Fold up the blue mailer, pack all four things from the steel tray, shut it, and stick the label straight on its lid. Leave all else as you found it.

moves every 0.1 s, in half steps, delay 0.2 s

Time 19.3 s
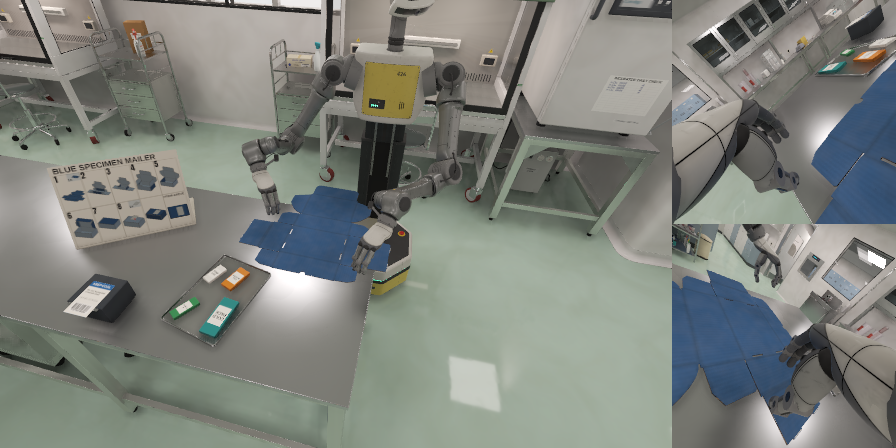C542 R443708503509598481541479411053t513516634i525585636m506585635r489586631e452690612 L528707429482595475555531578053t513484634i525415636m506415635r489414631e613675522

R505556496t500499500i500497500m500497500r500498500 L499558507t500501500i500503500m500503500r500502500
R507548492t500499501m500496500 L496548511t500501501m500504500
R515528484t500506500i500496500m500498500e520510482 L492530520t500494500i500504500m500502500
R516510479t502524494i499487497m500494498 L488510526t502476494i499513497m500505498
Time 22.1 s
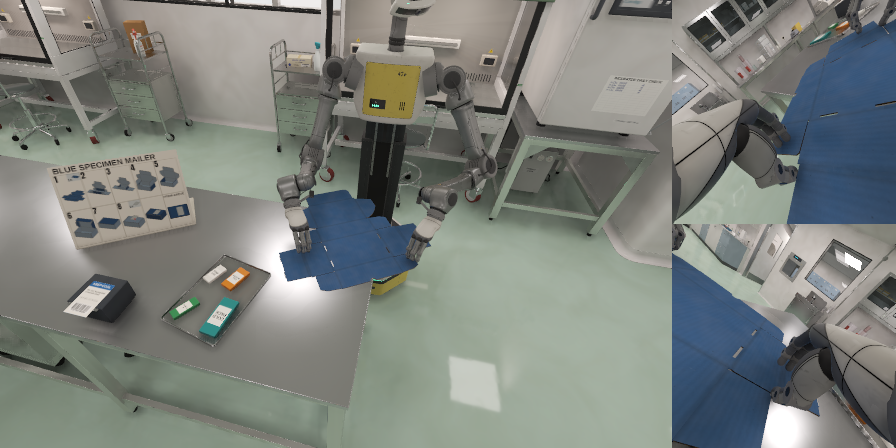C542 R476721462509595471528469409036t515527634i525579635m506579635r489580631e478696583 L579723457486597481556523579040t514477634i525421635m506422635r489420631e661685549

R501504502
Rt499495500 L498498501
Rt499495501
Rt499495501 L496498500
Rt499494501
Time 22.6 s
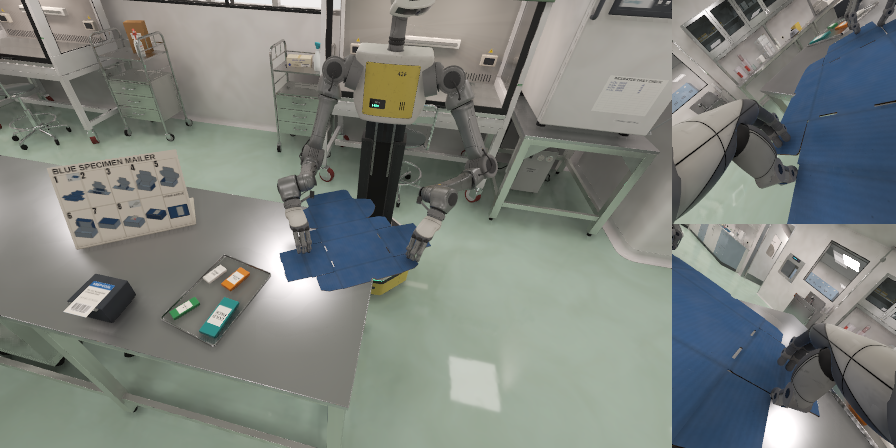C542 R477721462509595470528468409037t514525633i525579635m506579635r489580631e478696583 L579723457487597482556523579039t514477634i525421635m506422635r489420631e661685549

hold
Rt499493501
hold
R503504492t499492501 L501500511
R510504462497502499500e497488466 L507498532
R517506434496504500500e493478448 L511498550
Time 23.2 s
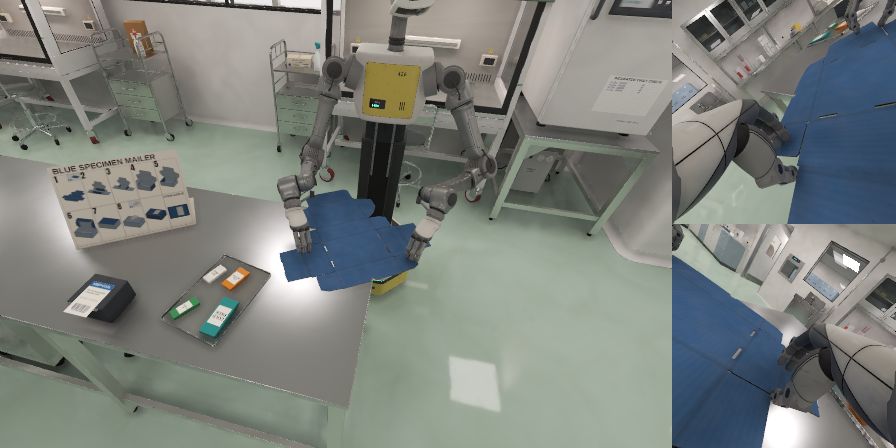C542 R477721462509595470528468409038t514525634i525579635m506579635r489580631e478696583 L578723457487597482556523579039t514477634i525421635m506422635r489420631e661685549

R522508425495506498500e504474440 L509500556
R524508426t500499501e505474442 L505502556500500500500
R528508429495504498500e505472442 L498500556
R530508428493506499500t500501501e506470444 L491500555
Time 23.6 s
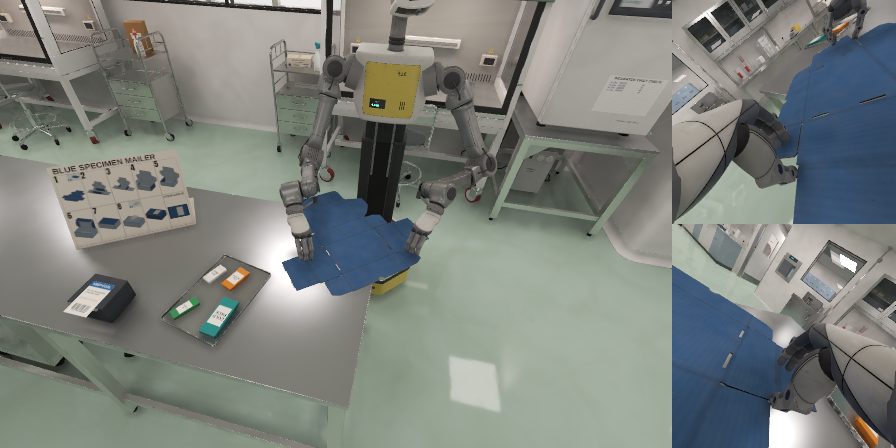C542 R480720450509594468525467409043t513519634i525579635m506579635r489580631e478692574 L580722467486597481556523579039t514477634i525421635m506422635r489420631e664686557

R532508429493506499500t500501500e512468443 L486500553502500499500
R536508432494504496500t500502500e516466441 L480502554
R540508432492504497500e527464440 L472500553
R543506437493506499500e542466444 L466500554
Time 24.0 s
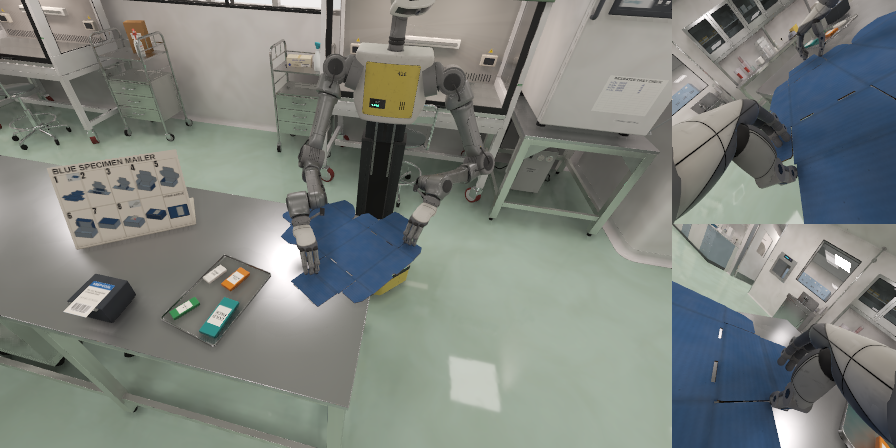C542 R486720434508594466522465409042t514520635i525579635m506579635r489580631e479685561 L579723479487597481556523579039t514477634i525421635m506422635r489420631e665690565

R548506448493508499500t500499500 L460500559502500499500
R554504456492508497500 L457498563
R557504461492506497500 L453500563502500499500
R550504469493506499500 L456500552502502499500
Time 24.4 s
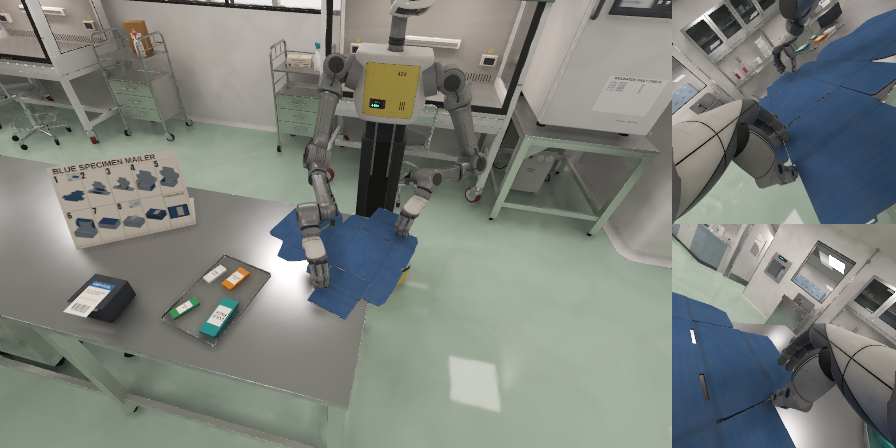C542 R495720420508592462519462410039t514523634i525579635m506579635r489580631e486678549 L572723491487597482556522580040t514477634i525421635m506422635r489420631e660694573

R527504487 L475500527
R508504498
Rt499497500 L498498501
hold
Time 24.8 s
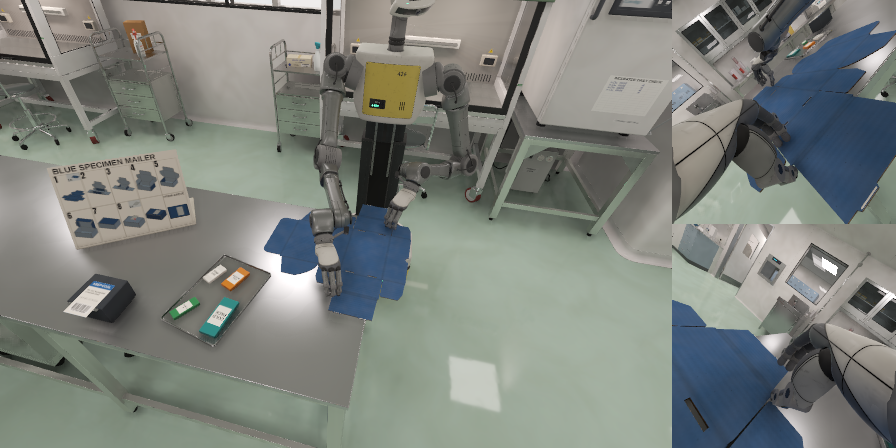C542 R505720414507591459515458410039t514524634i525579635m506579635r489580631e496674543 L564723501488598483557521579040t514477634i525421635m506422635r489420631e654698579

R496498502 L504490503
R489480496t499497501 L511470508
R480454496 L516450510
R478428504498498501500t500500501 L512430507
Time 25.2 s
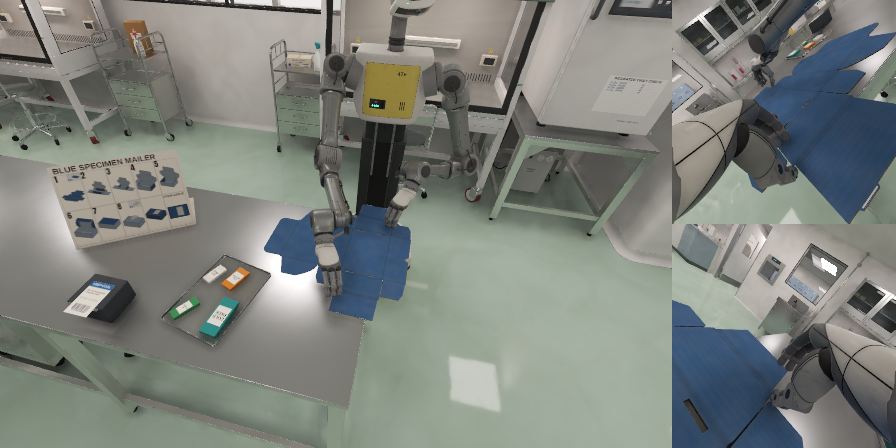C542 R504720413507591459515458410040t514523634i525579635m506579635r489580631e497674543 L564721501487598483557521579040t514477634i525421635m506422635r489420631e655698579

R472426525500496500500t500502500 L506428499e504488454
R460446555499494498500e422524544 L499446485
R453464578499490498500 L494464474501500497500
R450474589502488499500 L492472470
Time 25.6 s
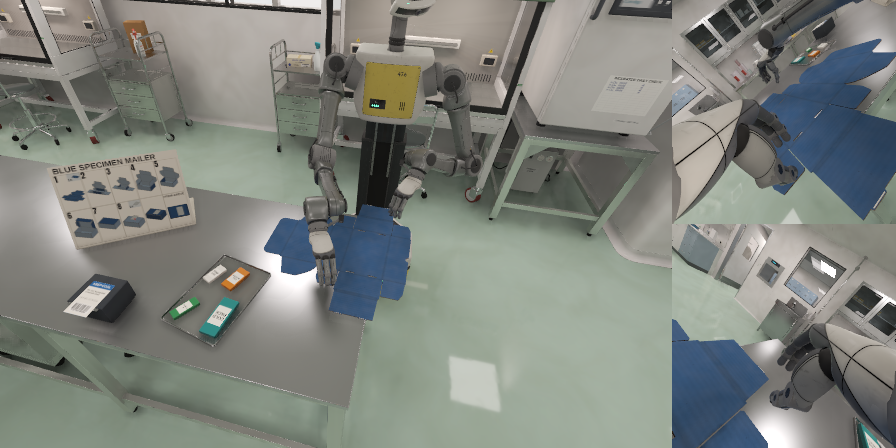C542 R499706416507591458517458411041t514522635i525579635m506579635r489580631e490675545 L567707501487598483557522579040t514477634i525421635m506422635r489420631e657696574

R448474590502488499500 L492472470
R450472589501488497500 L494472470
R450472589501488497500 L494472470
R450472589502488499500 L494470470
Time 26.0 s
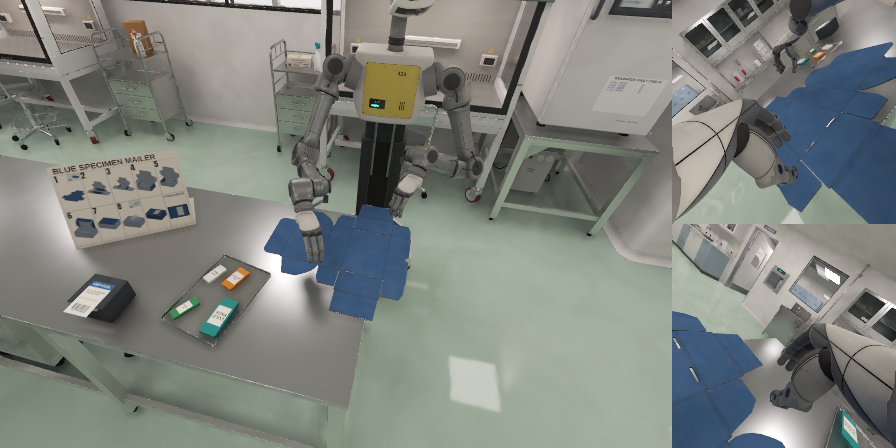C542 R488700435510590459523457413040t514523635i525579635m506579635r489580631e472682560 L565701494488598483557520580040t514477634i525421635m506422635r489420631e655694564

R456478574502488499500 L495474476
R477488540 L498486487
R494496512
hold
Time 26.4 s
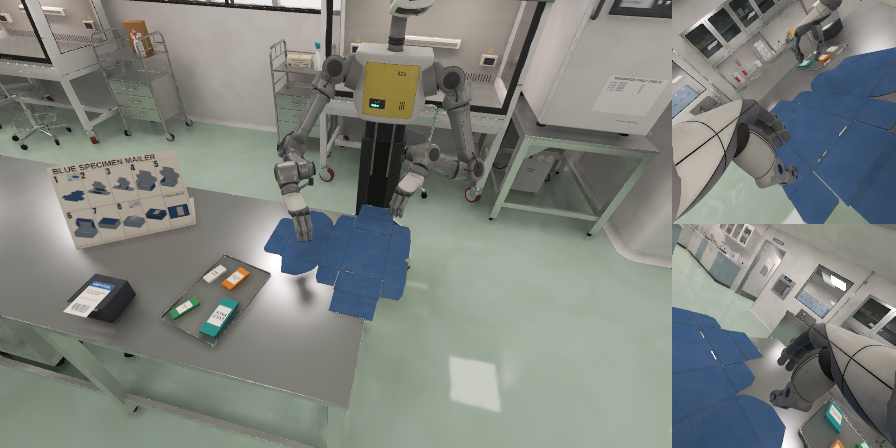C542 R478695451514590460530457415040t514523635i525579635m506579635r489580631e456683575 L564696488488598483557520579040t514477634i525421635m506422635r489420631e653692556

hold
hold
hold
L502500504
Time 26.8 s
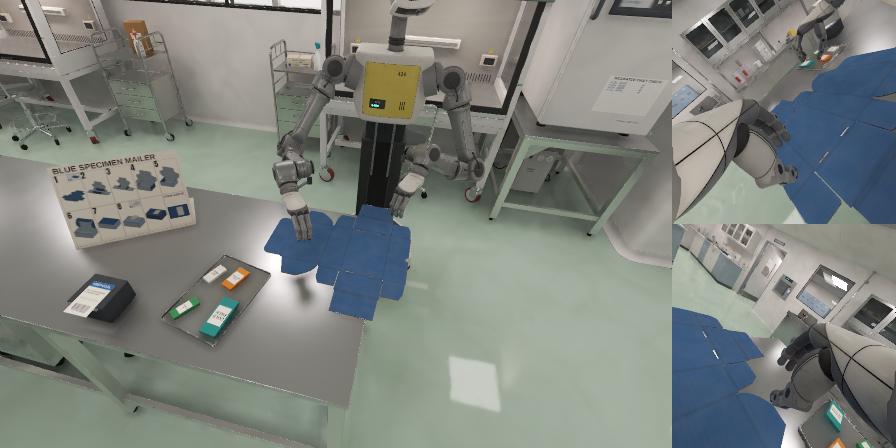C542 R478695451514591460530458415040t514523635i525579635m506579635r489580631e455683576 L564696488488598483557520580040t514477634i525421635m506422635r489420631e652691556

L502500504
hold
hold
B500501499
B500504497
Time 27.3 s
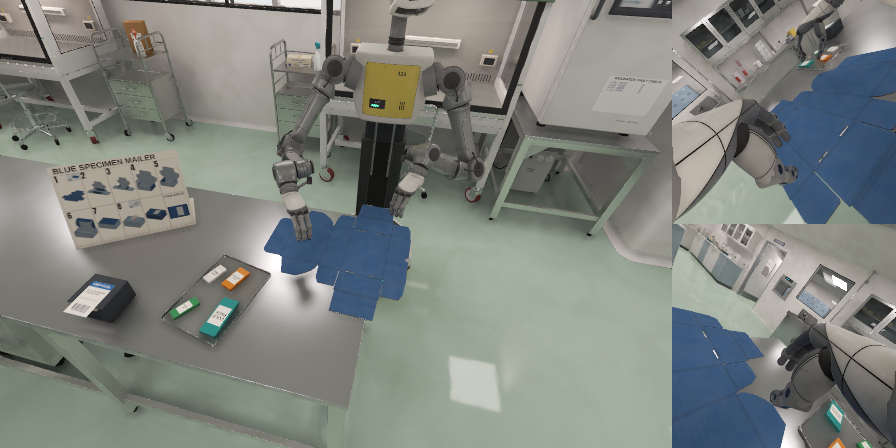C542 R478695451514591460530458415040t514523635i525579635m506579635r489580631e455682576 L564696488488598483557520580040t514477634i525421635m506422635r489420631e653692556

B501508492
B501513487
B501518483
B502523478
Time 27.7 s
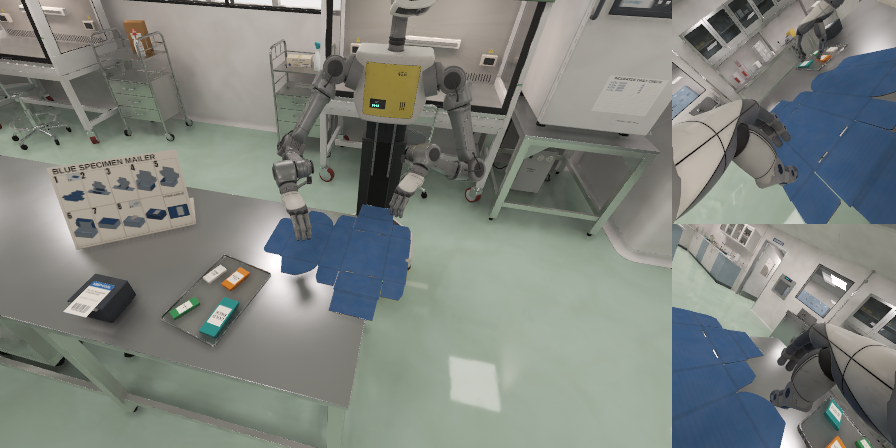C542 R477695452514591460529458414040t514523635i525579635m506579635r489580631e456682577 L564696488488598483558520579040t514477634i525421635m506422635r489420631e653692554

R504496503 B503527473
B503532469
B504536465
B504540461
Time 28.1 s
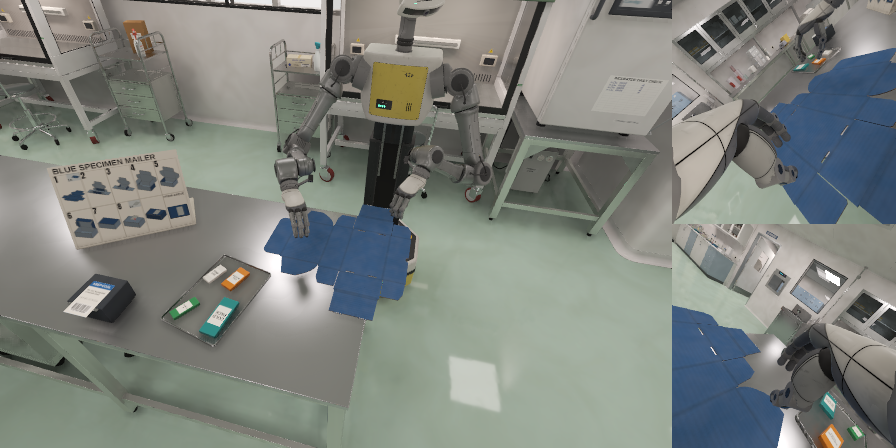C542 R476695455511591459523458412040t514523635i525579635m506579635r489580631e462682582 L565696485487598484563520575040t514477634i525421635m506422635r489420631e658692546

B505544457
B506549453
B506552449
B506555446
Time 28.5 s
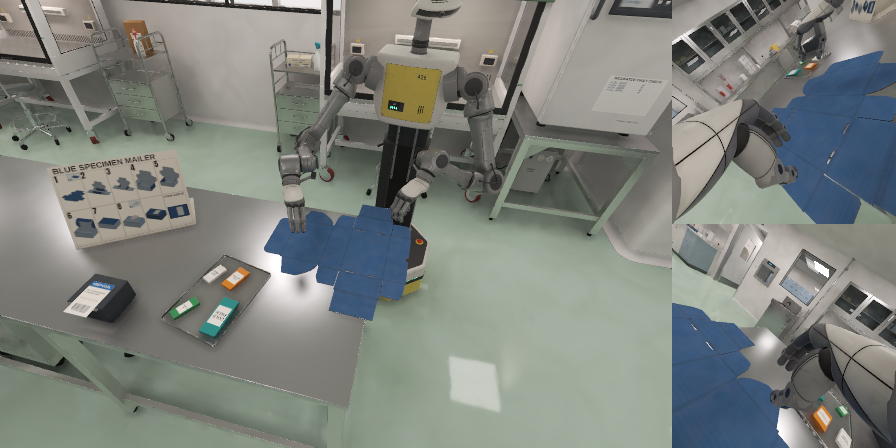C542 R473695462507591458513458410040t514523635i525579635m506579635r489580631e475682589 L565696481485598486571520567040t514477634i525421635m506422635r489420631e665692530

B507559443
B508561440
B508563438
B509566435
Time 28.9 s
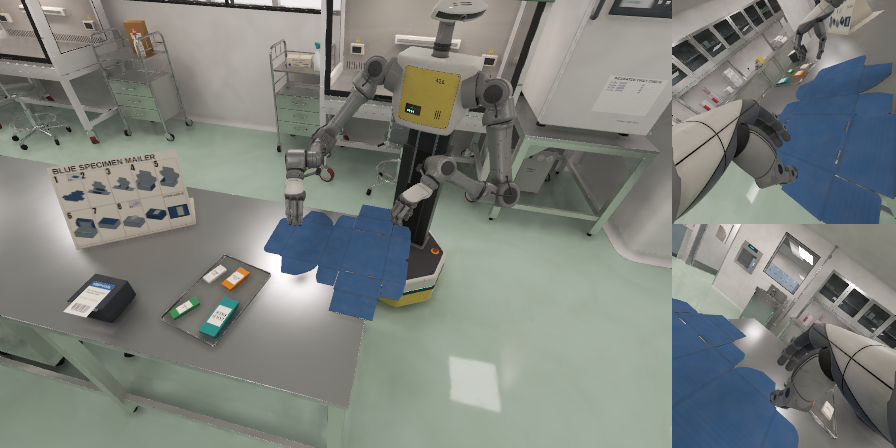C542 R471695471500591458498458409040t514523635i525579635m506579635r489580631e494682596 L565696475483598488581520554040t514477634i525421635m506422635r489420631e672692507

B509568433
B509570432
B509571431
B510573429
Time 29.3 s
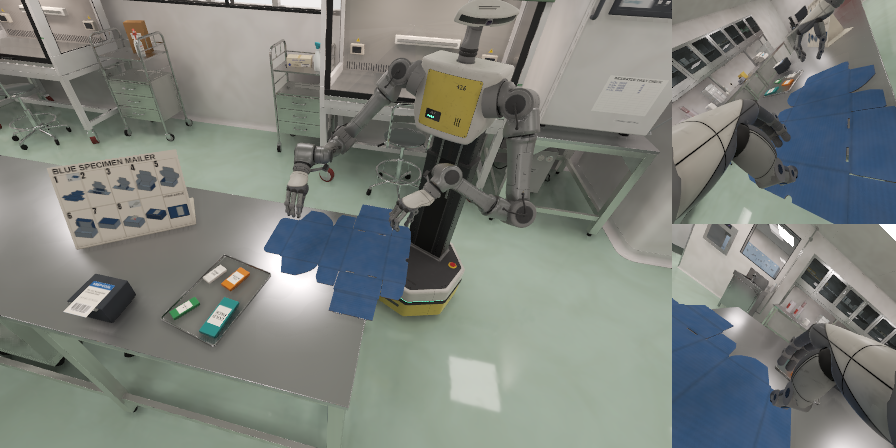C542 R471695482491591459480458412040t514523635i525579635m506579635r489580631e517682600 L563696468481598492591520537040t514477634i525421635m506422635r489420631e674692478

B510573428
B510573428
B510574428
B510574428
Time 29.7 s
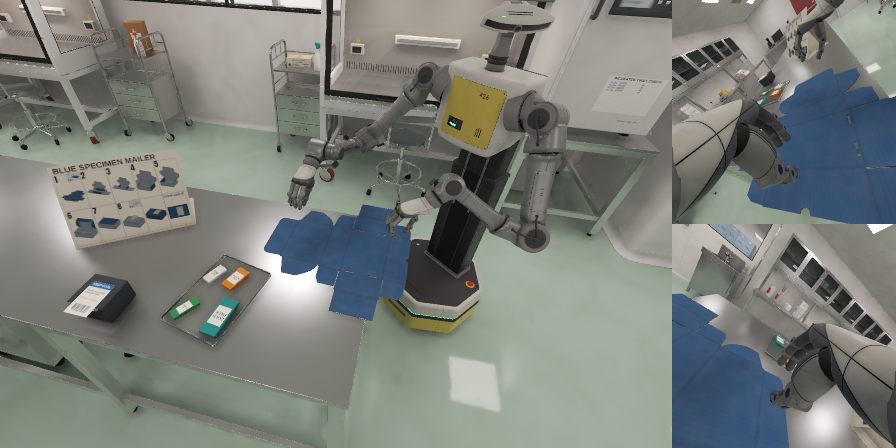C542 R473695494483591461462458418040t514523635i525579635m506579635r489580631e543682600 L560696460480598496596520517040t514477634i525421635m506422635r489420631e671692447

B510573428
B510572429
B510571431
B510570432
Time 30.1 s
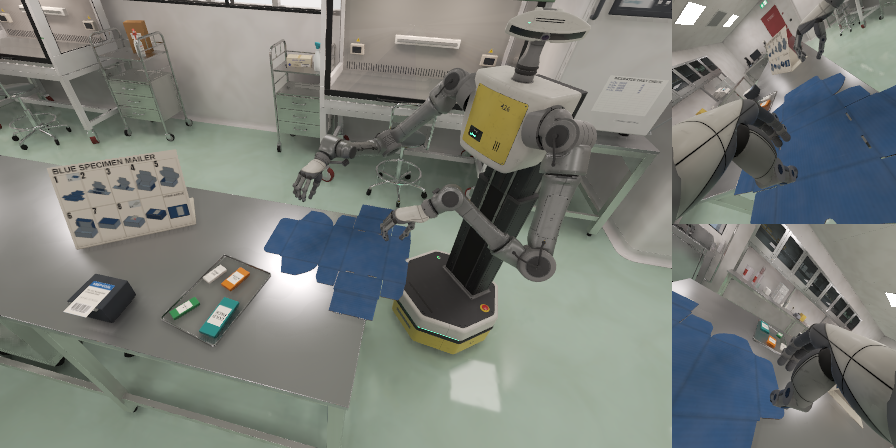C542 R478695506474591466445458428040t514523635i525579635m506579635r489580631e569682593 L555696453480598501598520495040t514477634i525421635m506422635r489420631e660692416

B509568433
B508566435
B508564438
B508562440
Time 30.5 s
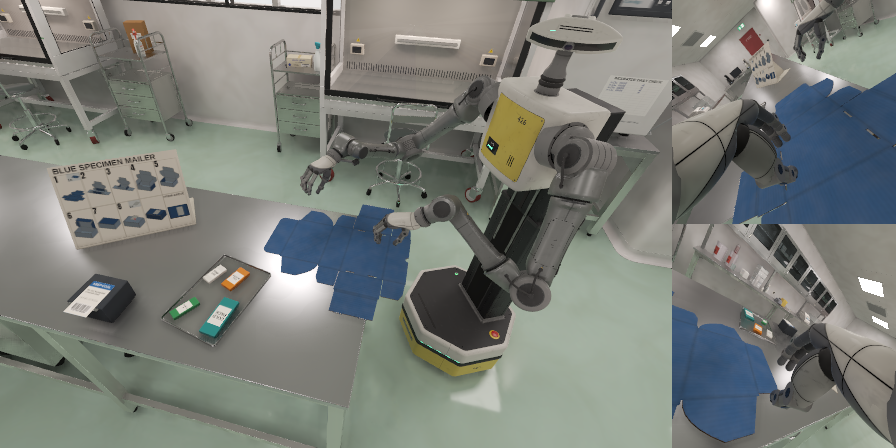C542 R484695515468591472431458441040t514523635i525579635m506579635r489580631e592682582 L549696448480598505595520475040t514477634i525421635m506422635r489420631e644692390

B508558443
B507555446
B506552449
B505548453
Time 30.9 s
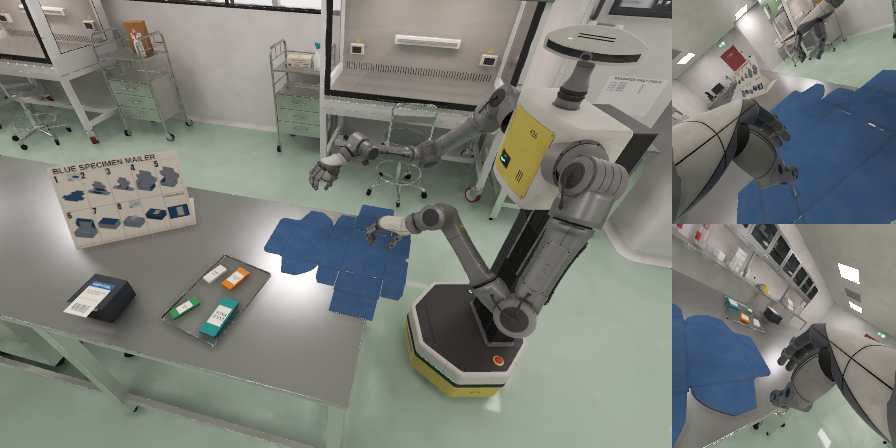C542 R491695522463591479421458455040t514523635i525579635m506579635r489580631e610682568 L543696444481598509588521458040t514477634i525421635m506422635r489420631e625692370

B505544457
B504540461
B504536464
B503532469
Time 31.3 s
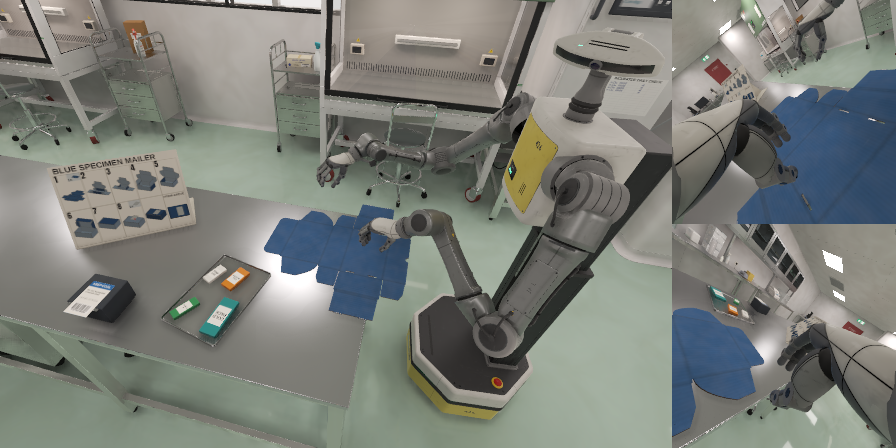C542 R498695527461591484416458467040t514523635i525579635m506579635r489580631e622682555 L538696442483598511581521446040t514477634i525421635m506422635r489420631e608692357

B503528474
B502523478
B502518482
B501513487
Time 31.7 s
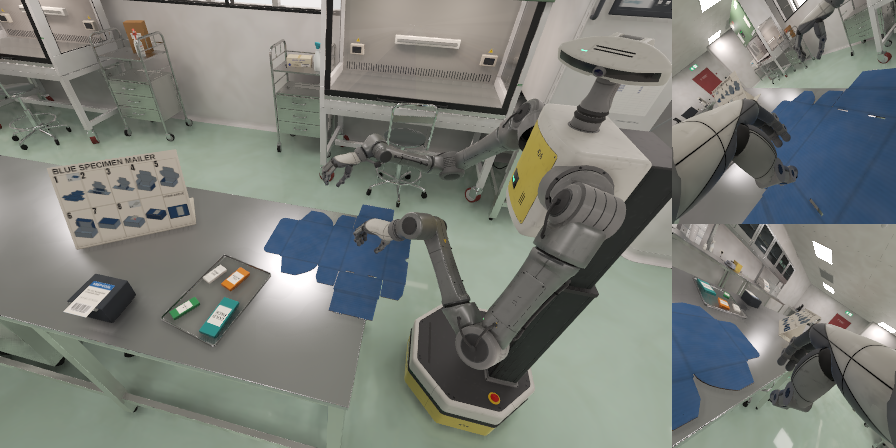C542 R503695530459591488413458475040t514523635i525579635m506579635r489580631e629682546 L534696441484598513576520438040t514477634i525421635m506422635r489420631e596692349

B501508492
hold
hold
hold
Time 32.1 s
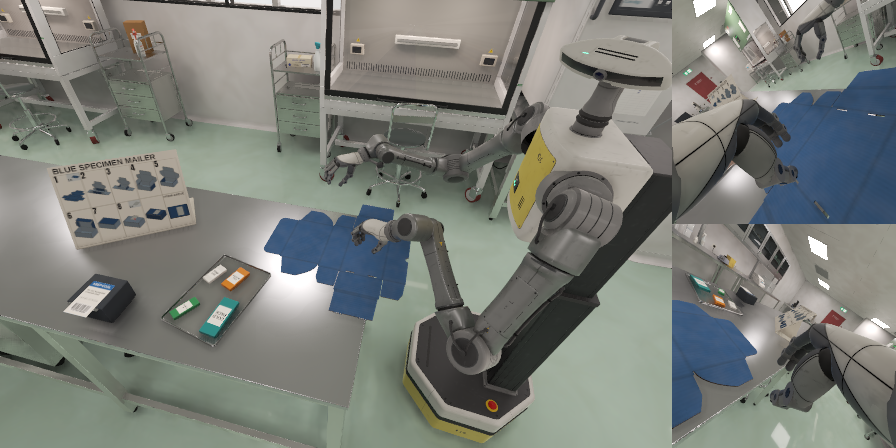C542 R505695531459591490412458479040t514523635i525579635m506579635r489580631e632682541 L532696441485598513573520435040t514477634i525421635m506422635r489420631e591692347

hold
hold
R539498475499498503500 L497494475503506501500m500499500
R579500451498496505500m500501500 L494490452504512503500t500501500
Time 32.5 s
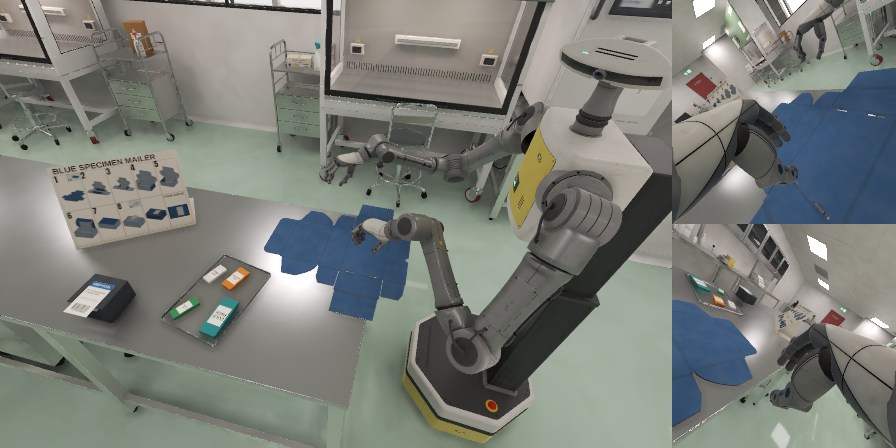C542 R505695531459591490412458479040t514523635i525579635m506579635r489580631e632682541 L532696442485598513573520435040t514477634i525421635m506422635r489420631e591692347

R594500441499496507500 L496488440504514505500
R593500440498496505500 L494488441504516503500
R591502441498494505500 L490488443505516502500
R588504444498494505500t500499500i500501500r500501500 L488490443505514502500i500499500m500499500r500499500
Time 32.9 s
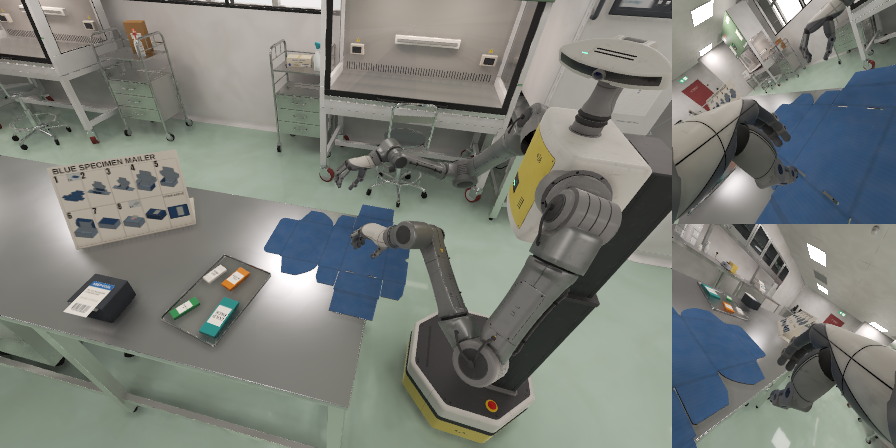C542 R518695523456589489414454478040t514523635i525579635m506580635r489580631e644688539 L531695434484597516568523430041t514478634i525421635m506421635r489420631e592688336

R590504443498494505500e583524465 L491490444505514502500
R591502441496494506500 L493490444504514503500t500501500i500499500m500499500r500499500
R593502440496494506500t500499500i500501500m500501500r500501500 L493488444504514505500i500499500r500499500
R592502442498496505500 L493488444504514505500
